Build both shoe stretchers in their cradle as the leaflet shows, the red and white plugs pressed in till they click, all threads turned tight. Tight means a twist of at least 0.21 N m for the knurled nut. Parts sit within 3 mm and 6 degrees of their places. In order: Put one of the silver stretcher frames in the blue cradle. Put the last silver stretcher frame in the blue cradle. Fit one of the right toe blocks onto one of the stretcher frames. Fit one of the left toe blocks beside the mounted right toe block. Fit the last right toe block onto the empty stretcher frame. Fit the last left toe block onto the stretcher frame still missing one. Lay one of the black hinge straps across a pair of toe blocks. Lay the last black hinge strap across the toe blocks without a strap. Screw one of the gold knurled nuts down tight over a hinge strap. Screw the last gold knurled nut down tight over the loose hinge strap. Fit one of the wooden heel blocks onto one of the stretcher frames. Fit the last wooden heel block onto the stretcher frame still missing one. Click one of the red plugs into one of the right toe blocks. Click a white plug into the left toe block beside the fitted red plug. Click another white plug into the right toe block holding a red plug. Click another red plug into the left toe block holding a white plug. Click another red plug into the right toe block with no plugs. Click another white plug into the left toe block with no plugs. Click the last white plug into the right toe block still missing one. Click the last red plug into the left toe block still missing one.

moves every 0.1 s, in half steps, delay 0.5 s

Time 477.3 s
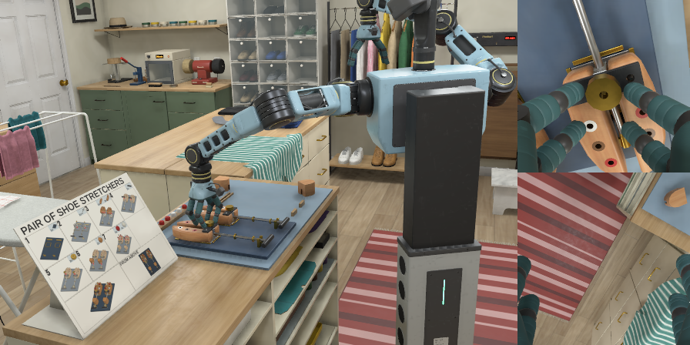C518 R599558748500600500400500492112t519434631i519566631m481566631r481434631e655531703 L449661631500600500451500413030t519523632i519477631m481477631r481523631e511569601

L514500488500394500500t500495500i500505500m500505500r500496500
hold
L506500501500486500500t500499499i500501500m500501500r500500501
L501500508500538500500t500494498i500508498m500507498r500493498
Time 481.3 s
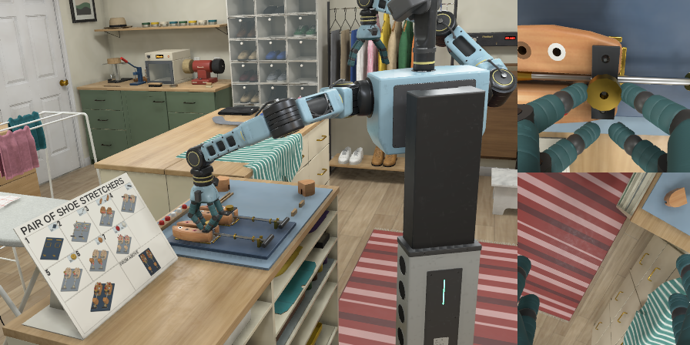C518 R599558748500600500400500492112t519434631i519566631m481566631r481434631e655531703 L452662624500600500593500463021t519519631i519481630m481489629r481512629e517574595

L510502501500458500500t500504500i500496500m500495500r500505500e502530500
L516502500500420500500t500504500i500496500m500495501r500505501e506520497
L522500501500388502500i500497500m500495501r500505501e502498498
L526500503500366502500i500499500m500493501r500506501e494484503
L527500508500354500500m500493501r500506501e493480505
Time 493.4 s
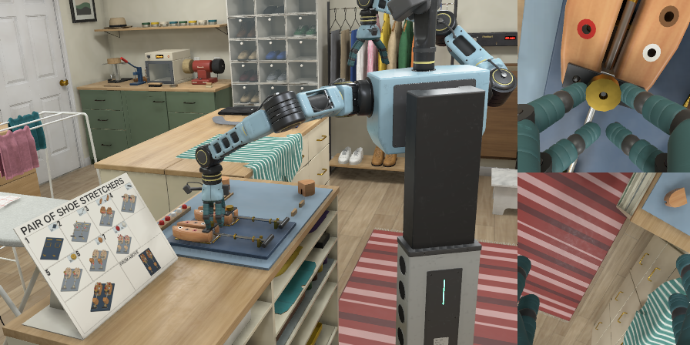C518 R599558748500600500400500492112t519434631i519566631m481566631r481434631e655531703 L458662628500600500519500598021t518518631i519481631m481490629r481509629e518570594

L504500501498510500500t500489496i501517493m500511495r500489495
L502500498498532500500t500480492i501529486m500523488r500477488
L499500494498558500500t500474486i501538476m500529480r500471480
L497500492500580500500t500474487i501538477m500525483r500475483e494522503
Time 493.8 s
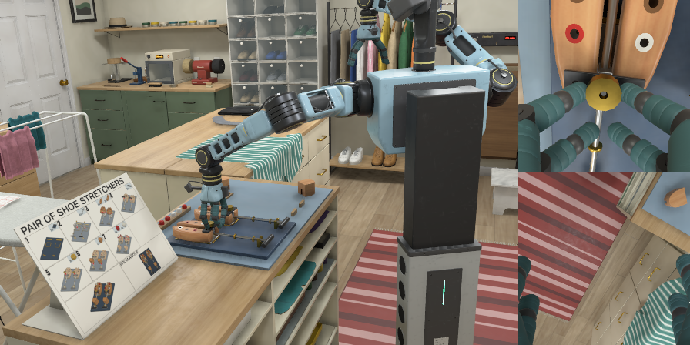C518 R599558748500600500400500492112t519434631i519566631m481566631r481434631e655531703 L458662627499600500529500596022t519519631i519481631m481488630r481512630e518570594

L495500489500590500500i501539477r500475483e496526501
L495500491500590500500t500474487i501539476m500525483
L495500493500574500500i501539476
L498500498500548500500
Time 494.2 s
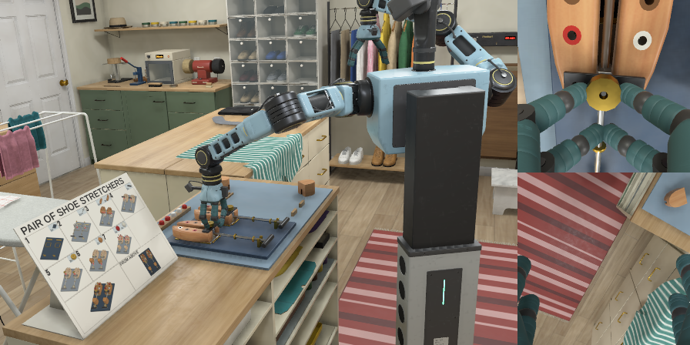C518 R599558748500600500400500492112t519434631i519566631m481566631r481434631e655531703 L457662626500600499545501589019t519517630i519482631m481495627r481505626e518569594

L500500500
hold
hold
hold
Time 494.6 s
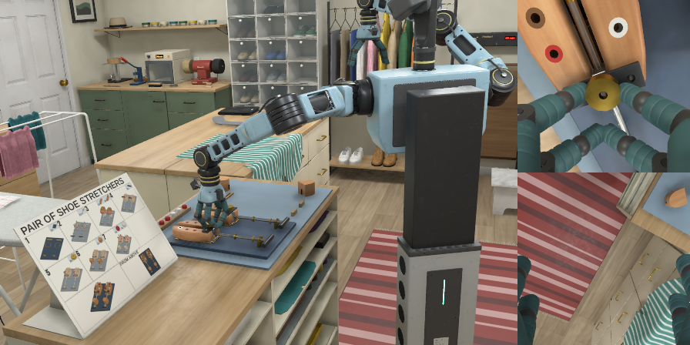C518 R599558748500600500400500492112t519434631i519566631m481566631r481434631e656531703 L456662625500600500580500561019t519517630i519482631m481495627r481505627e518571594

hold
L498500500498538500500
L492500499498574500500e489522511
L488500498498604500500t499474487i501539476e489526511
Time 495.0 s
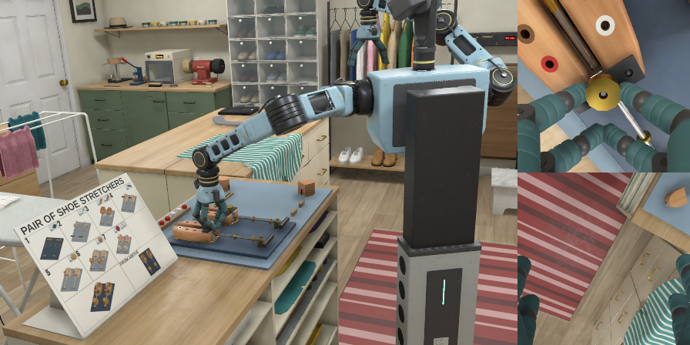C518 R599558748500600500400500492112t519434631i519566631m481566631r481434631e656531703 L456662625500600500583500555019t520517630i519482631m481495627r481505627e518571594

L486500500500610500500i501539476
L490500501500584500500i502539476
L496500501500552500500i502539476
Li502539476
Lt498474487i502539476
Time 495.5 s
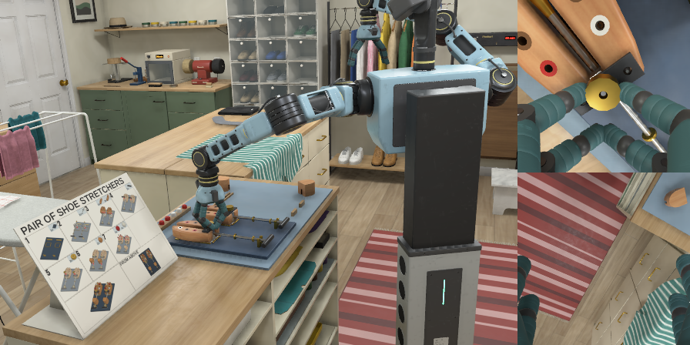C518 R599558748500600500400500492112t519434631i519566631m481566631r481434631e655531703 L455662624500600499596500530019t520517630i519482631m481495627r481505627e518572594

Li502539476
Li502539476
Lt499480491i502531484m500519488r500480488
Lt500493498i501511497m500507497r500493497
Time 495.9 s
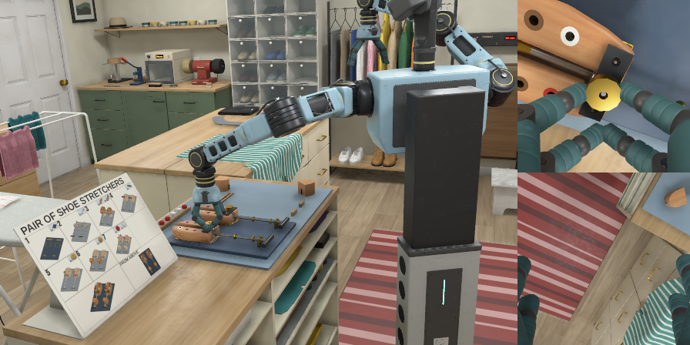C518 R599558748500600500400500492112t519434631i519566631m481566631r481434631e655531703 L453662624500600500600500495019t520517630i519482631m481495627r481505627e517573595

L504498503t500501500i500499500m500499500r500501500
Lt500503500i500497500m500497500r500503500
Lt500504500i500495500m500496500r500504500
Lt499507500i500494500m500487502r500513502
Li500496500m500486503r500514503
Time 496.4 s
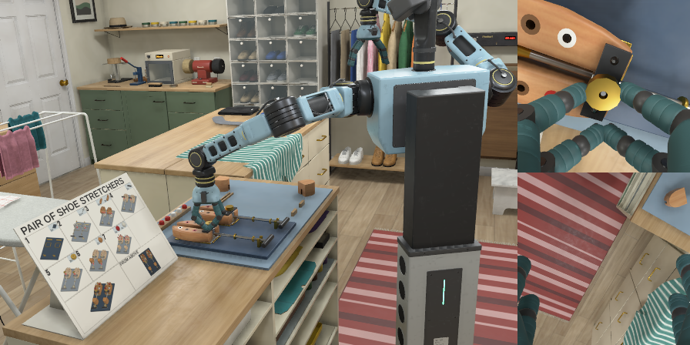C518 R599558748500600500400500492112t519434631i519566631m481566631r481434631e655531703 L453662624499600500600501493021t520518630i519481631m481494627r481506627e517573595

Lt499502501i500499500m500488503r500512503
Lm500492502r500508502
hold
L504496503
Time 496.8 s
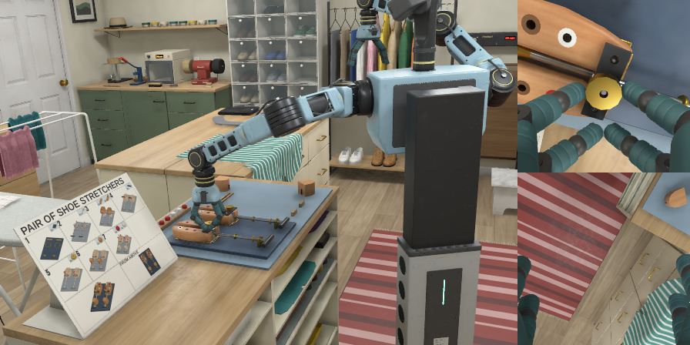C518 R599558748500600500400500492112t519434631i519566631m481566631r481434631e655531703 L453662624500600500600500492033t520525630i519475631m481486628r481514628e517573595

L503486504
L503474504m500499500r500501500
L503464504
L504460503
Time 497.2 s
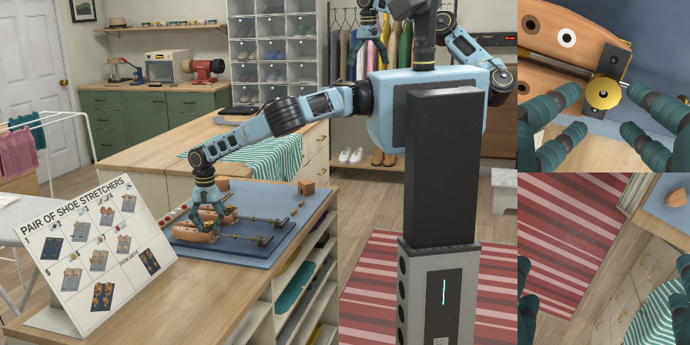C518 R599558748500600500400500492112t519434631i519566631m481566631r481434631e655531703 L453662624500600500600500492034t519525631i519475631m481476631r481524631e517572595

L506470503
hold
hold
hold
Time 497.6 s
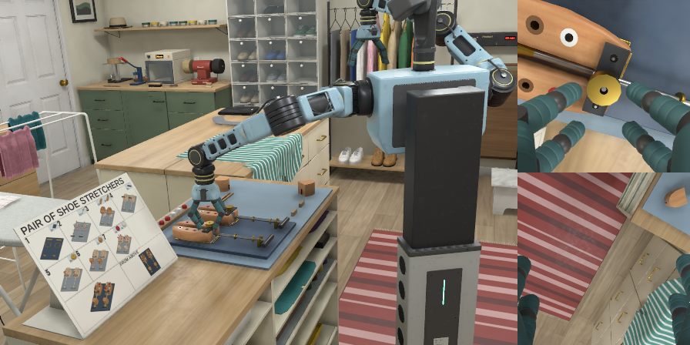C518 R599558748500600500400500492112t519434631i519566631m481566631r481434631e655531703 L453659624499600500600501492034t519525631i519475631m481476631r481524631e518571594

hold
B501500500
B508502500
B521506500
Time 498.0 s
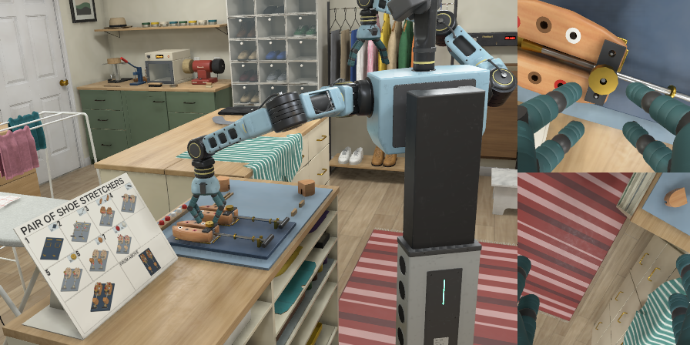C518 R599558748500600500400500492112t519434631i519566631m481566631r481434631e655531703 L453655624500600500600500492034t519525631i519475631m481475631r481525631e519569594

B535511499
B546514500
R497508520 B551516502
B550516502
B541512498
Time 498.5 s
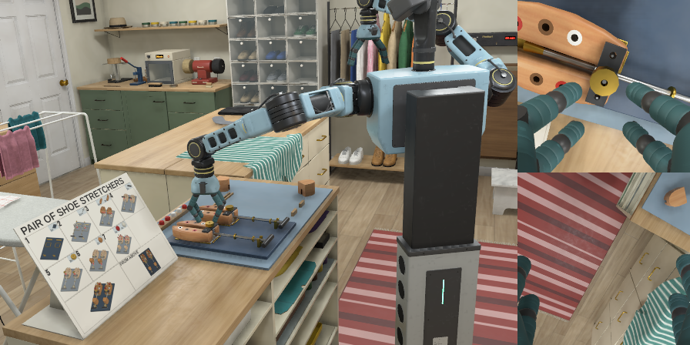C518 R599557750500600501400500492112t519434631i519566631m481566631r481434631e654531706 L452655626499600501600501492034t519525631i519475631m481475631r481525631e517569597

B529506497
hold
R497494459 L495506473
R504498468
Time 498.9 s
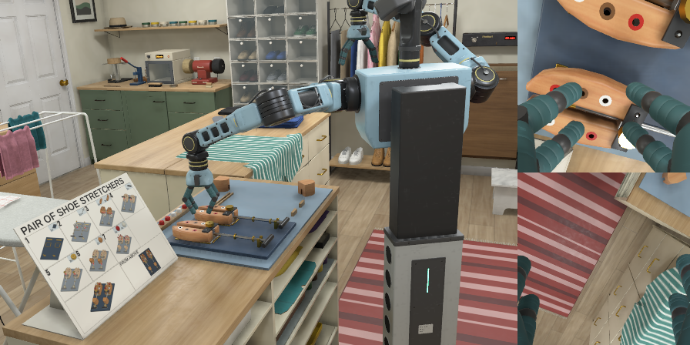C518 R590559777500600499400500492112t519434631i519566631m481566631r481434631e645532725 L444654651500600499600500492034t519525631i519475631m481475631r481525631e509570616

R507504491
hold
hold
R503506508
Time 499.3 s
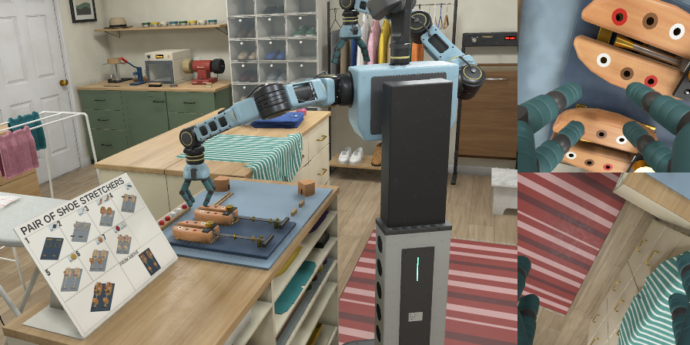C518 R588558777500600500400500492112t519434631i519566631m481566631r481434631e643530730 L442655654500600500600500492034t519525631i519475631m481475631r481525631e507571624

hold
hold
hold
hold
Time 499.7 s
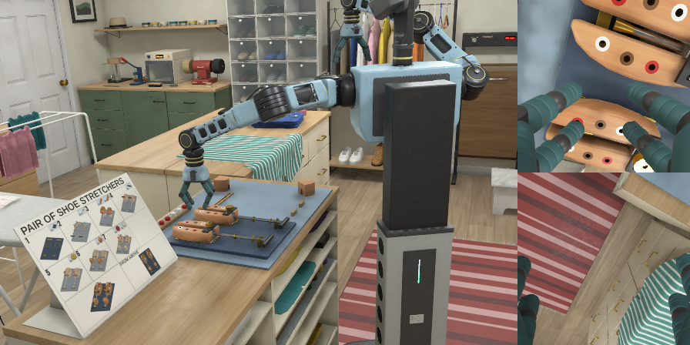C518 R588559779500600499400500492112t519434631i519566631m481566631r481434631e642531730 L442655655500600499600500492034t519525631i519475631m481475631r481525631e507571624

hold
hold
hold
L504502517500494500500t500506500i500494500m500494500r500506500
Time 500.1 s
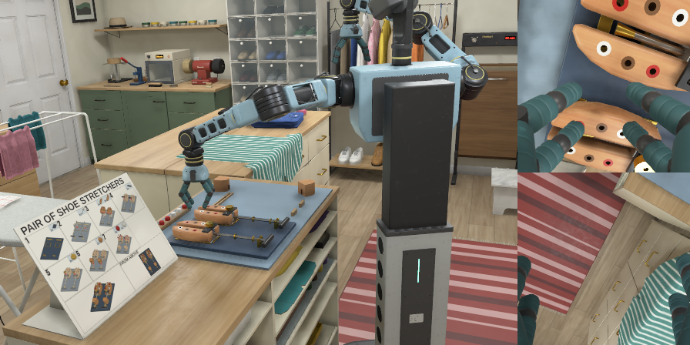C518 R588558778500600500400500492112t519434631i519566631m481566631r481434631e642531730 L442655654500600500600500492034t519525631i519475631m481475631r481525631e507571624

L509502541500484500500t500514500i500486500m500486500r500514500
L514504591500466500500
L519504634500450500500m500491500r500509500e455498549
L522506666500440500500e447502562
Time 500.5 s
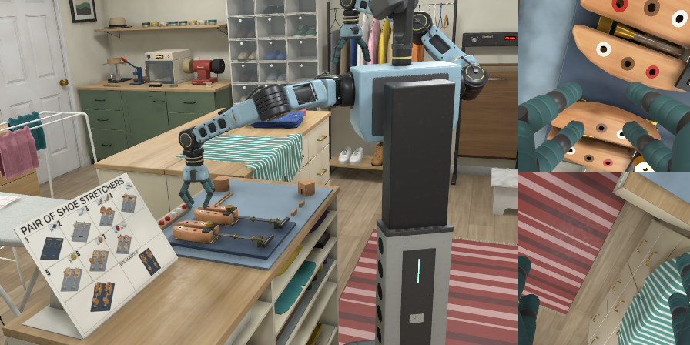C518 R588558779500600500400500492112t519434631i519566631m481566631r481434631e642531730 L442655654500600500600500492034t519525631i519475631m481475631r481525631e506571624

L524506683502434500500e439510579
L526506687502432502500e437510593
L528506687502430502500e440512601
L528506687502430500500e444516616
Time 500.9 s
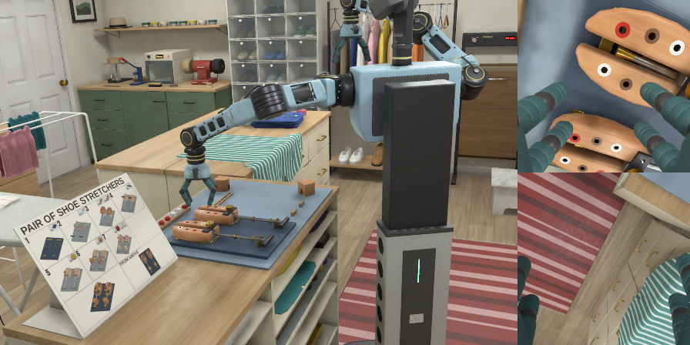C518 R588558778500600500400500492112t519434631i519566631m481566631r481434631e642531730 L444655668500600499599500510060t519539631i519462631m481462631r481538631e503570628

L527506689502430500500
L527506689502430500500
L527506689502430502500
L527506689502430502500
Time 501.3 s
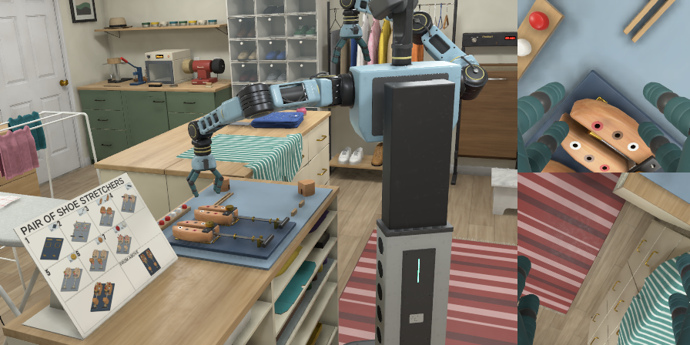C518 R588558778500600500400500492112t519434631i519566631m481566631r481434631e642531730 L446656694500600499591501540061t519539631i519461631m481461631r481538631e493572641

L526504683502432502500
L525504649502444502500
L520504610502460502500
L512510562504476503500
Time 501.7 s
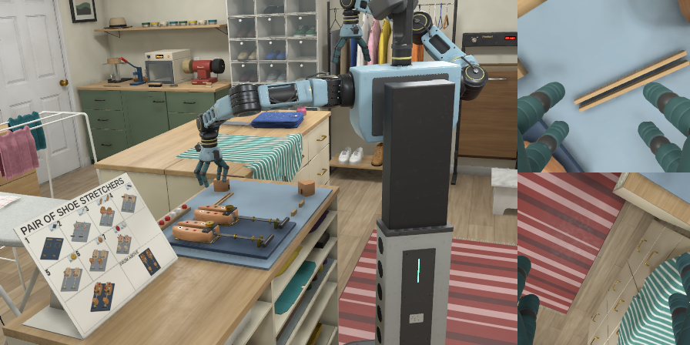C518 R588558778500600500400500492112t519434631i519566631m481566631r481434631e642531730 L450657727500600499567501575061t519539631i519461631m481461631r481539631e485574662

L506516529
L503516508
hold
hold
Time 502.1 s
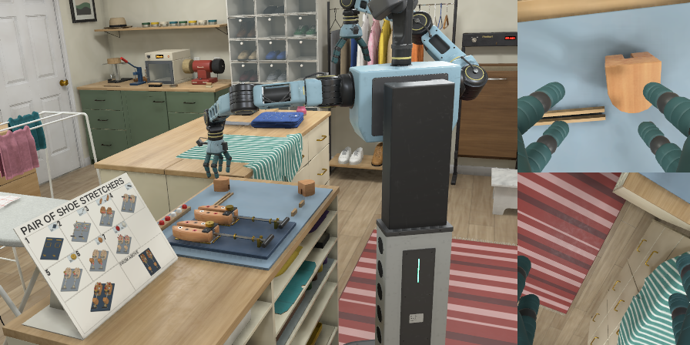C518 R588558779500600500400500492112t519434631i519566631m481566631r481434631e642531730 L453658749500600499544501590061t519539631i519461631m481461631r481539631e485578684

L500502498500500500500
hold
hold
hold
